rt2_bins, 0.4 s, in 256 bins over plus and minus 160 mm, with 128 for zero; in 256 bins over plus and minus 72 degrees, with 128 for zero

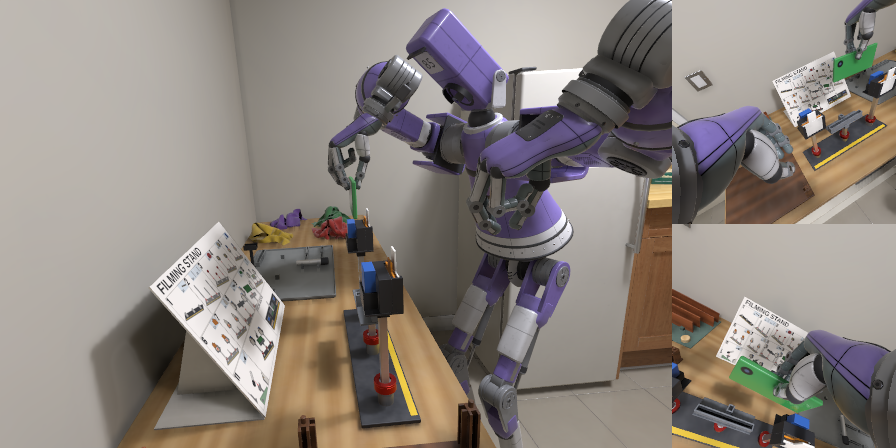R 559 105 1176, 4 5 -100, 87 -50 0, 4, tips 16 35 125, 24 53 126, 6 55 125, -10 43 56. L 533 452 1160, -13 -22 -97, -86 51 0, 13, tips 15 -33 124, 24 -60 126, 6 -61 125, -10 -40 66. Base. Camera 914 755 1283, -42 -87 -25, -89 45 -6

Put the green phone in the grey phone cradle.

0 126 157 93 128 127 127 254 128 128 128 128 128 128 128 128 128 128 128 128 128 128 128 128 128 128 222 128 128 128 128 128 128 128 128 128 128 128 128 128 128 128
